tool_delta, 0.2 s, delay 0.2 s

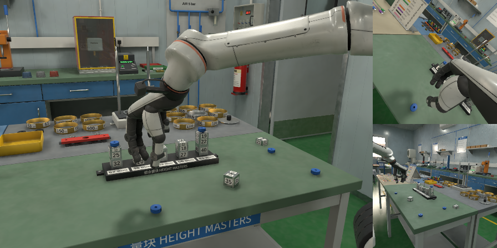R -96 305 721, 0 100 1, -66 -1 75, 38, tips 22 37 177, 34 96 178, 9 96 178, -14 57 94, -30 56 84. Base. Camera 1219, 0 29 96, 100 -1 0

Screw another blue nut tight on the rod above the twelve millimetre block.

R506458568502501481500t500501500i500500500m500499500r500500500l500500499 B500500500
